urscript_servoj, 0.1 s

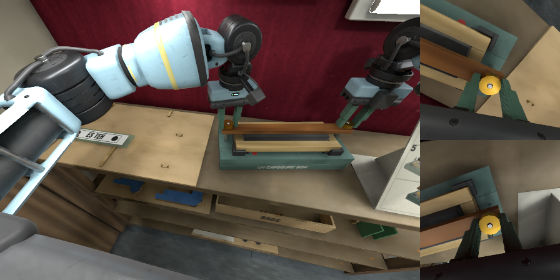R joints 125 37 -82 68 -90 101 24, 628 -302 134, -1 0 -100, 12 -99 0, 29. L joints 126 13 -83 78 -87 99 -91, 557 35 133, 0 0 -100, -40 91 0, 31. Torso joints 348. Base. Camera 212 16 429, 67 14 -73, 20 -98 0
servoj([2.1887, 0.6502, -1.4367, 1.1848, -1.5795, 1.7688, 0.4211]) # right
rq_move(188) # right
servoj([2.1977, 0.2270, -1.4449, 1.3616, -1.5232, 1.7306, -1.5817]) # left
rq_move(184) # left
set_torso([0.348])
set_base([0.000, 0.000, 0.0000])

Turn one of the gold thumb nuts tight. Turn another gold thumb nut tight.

servoj([2.1927, 0.6507, -1.4523, 1.1911, -1.5814, 1.7558, 0.8705]) # right
rq_move(209) # right
servoj([2.1865, 0.2251, -1.4383, 1.3583, -1.5266, 1.7357, -2.0015]) # left
rq_move(209) # left
set_torso([0.350])
set_base([0.000, 0.000, 0.0005])
